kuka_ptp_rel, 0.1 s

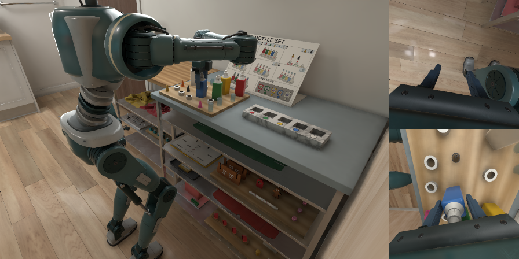R joints 87 34 -91 106 -93 88 -33, 431 -112 938, -1 -1 -100, 97 25 -1, 55. L joints 27 40 -117 73 -162 28 -86, 144 290 462, -1 0 -100, -1 -100 0, 61. Torso joints 395. Base. Camera -311 -790 1309, 61 59 -53, 70 -71 1

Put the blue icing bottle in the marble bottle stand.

R: PTP_REL {A1 0.01, A2 0.11, A3 0.01, A4 0.23, A5 -0.16, A6 -0.11, A7 0.12}
R: GRIP(35.5)
